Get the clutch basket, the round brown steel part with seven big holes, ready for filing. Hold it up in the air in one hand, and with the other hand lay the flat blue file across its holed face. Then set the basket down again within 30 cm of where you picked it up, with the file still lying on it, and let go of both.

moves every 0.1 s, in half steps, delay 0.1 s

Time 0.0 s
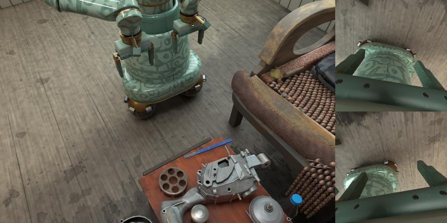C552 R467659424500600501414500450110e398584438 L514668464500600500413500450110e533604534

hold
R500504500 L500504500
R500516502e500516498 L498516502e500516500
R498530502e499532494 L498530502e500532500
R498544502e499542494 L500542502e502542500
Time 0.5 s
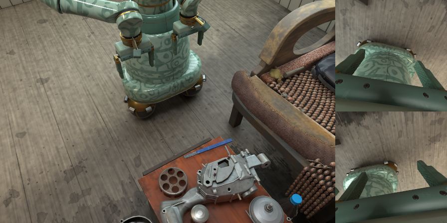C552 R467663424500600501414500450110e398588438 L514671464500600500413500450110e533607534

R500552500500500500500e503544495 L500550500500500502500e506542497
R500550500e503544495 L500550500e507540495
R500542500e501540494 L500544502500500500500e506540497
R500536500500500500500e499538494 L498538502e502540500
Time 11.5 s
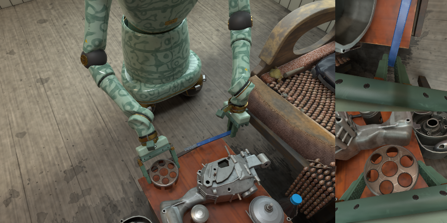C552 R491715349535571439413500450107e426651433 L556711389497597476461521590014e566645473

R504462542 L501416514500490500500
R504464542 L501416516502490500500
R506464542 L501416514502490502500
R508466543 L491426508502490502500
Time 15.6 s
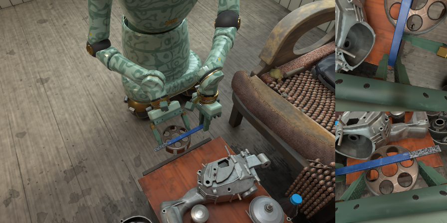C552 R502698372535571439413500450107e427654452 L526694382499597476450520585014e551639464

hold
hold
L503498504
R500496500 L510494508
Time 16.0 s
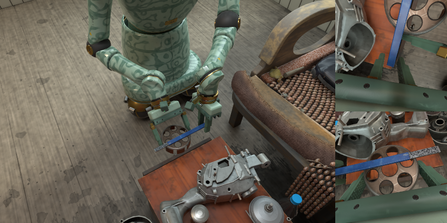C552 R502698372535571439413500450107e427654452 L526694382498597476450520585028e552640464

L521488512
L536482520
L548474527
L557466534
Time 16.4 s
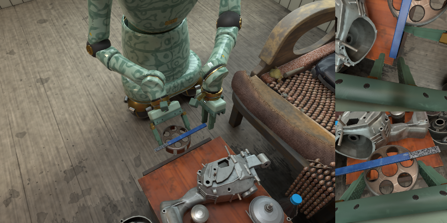C552 R502698372535571439413500450107e427654452 L532691385498597476450520584028e556643469

L562462537
L562462539
L553464535
L539472525
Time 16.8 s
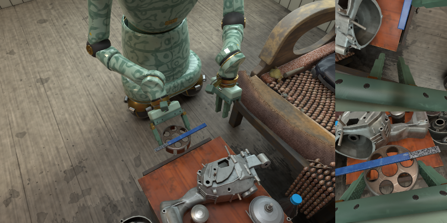C552 R502698372535571439413500450107e427654452 L545683393498597475450520584028e561647476

L523484516
L512492508
hold
hold
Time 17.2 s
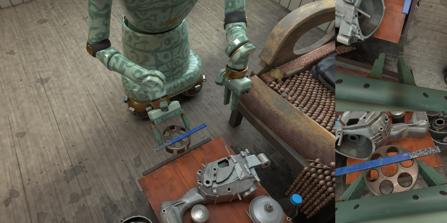C552 R502698372535571439413500450107e428654452 L550680396498597476450520584028e562648478

L498500500500500498500
hold
L500498500
hold
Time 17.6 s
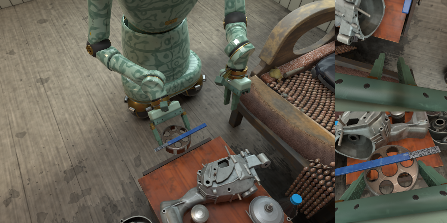C552 R502698372535571439413500450107e428654452 L550680395499597476450520584028e562648478

hold
hold
L500496500
hold
L500498500
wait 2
R497502493
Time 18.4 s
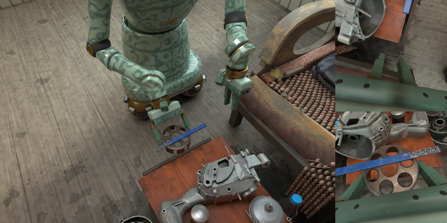C552 R502698372535571439413500450107e428654452 L550680395499597476450520584028e562648478

R491508483
R484518468
R479526453
R475532442
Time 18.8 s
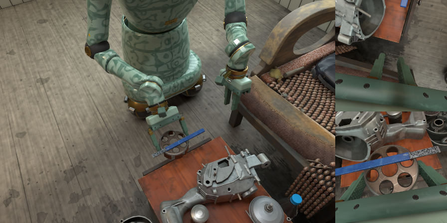C552 R499703365535571439413500450107e426653447 L550680395499597476450520584028e562648478

R474534438
R472536438
R472538440
R478538449
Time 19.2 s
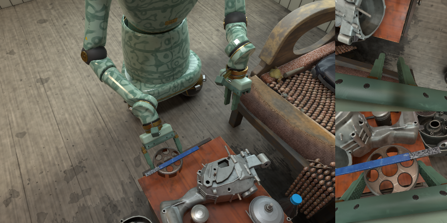C552 R493712352535571439413500450107e426652435 L550680395499597476450520584028e562648478

R483540456
R492540471
R499538484
R501530494
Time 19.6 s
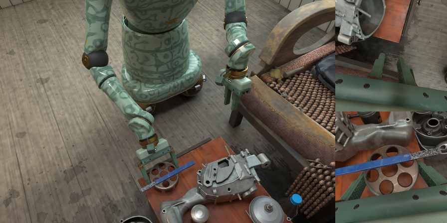C552 R491721344535571439413500450107e431651429 L550680395499597476450520584028e562648478

R502522500
R500512502
R500506502
hold
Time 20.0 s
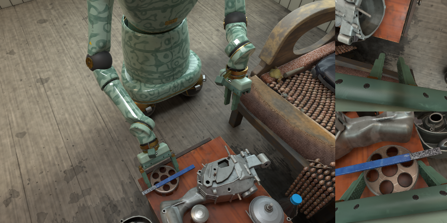C552 R492725344535571439413500450107e433651428 L550680395499597476450520584028e562648478

hold
R500500500500500502510
hold
R498500500500500500500
R497494505
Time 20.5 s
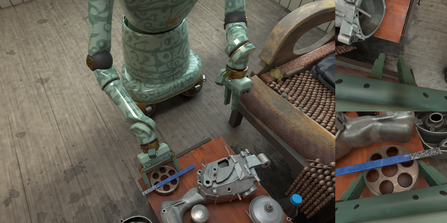C552 R492725344535571439413500450110e433651428 L550680395499597476450520584028e562648478

R494486511
R488474521
R482462532
R476450543
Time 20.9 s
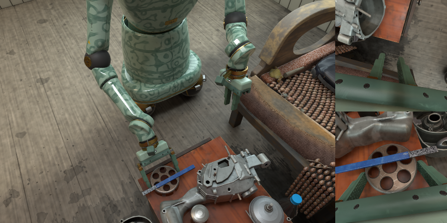C552 R490721347535571439413500450110e427651433 L550680395499597476450520584028e562648478

R471440550
R467436553
R470436555e439480542
R475448541e453482531
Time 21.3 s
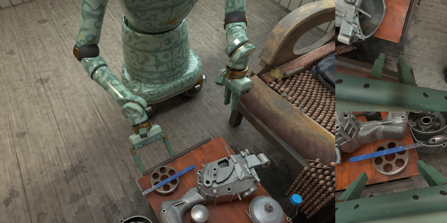C552 R483708359535571439413500450110e414648443 L550680395499597476450520584028e562648478

R485466527e472488522
R493482516
hold
R498498500
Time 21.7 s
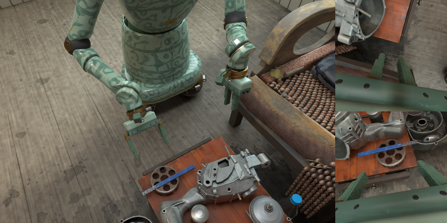C552 R480702364535571439413500450110e410646446 L550680395499597476450520584028e562648477

hold
hold
hold
hold
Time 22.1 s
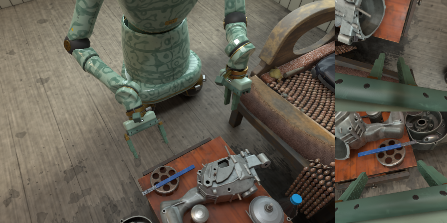C552 R480702364535571439413500450110e410646446 L550680395499597476450520584028e562648477

hold
hold
hold
hold
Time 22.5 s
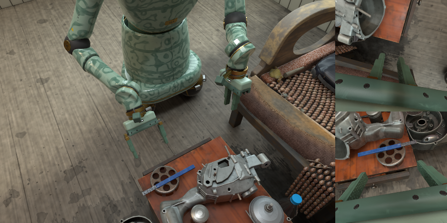C552 R480702364535571439413500450110e410646446 L550680395499597476450520584028e562648477

done
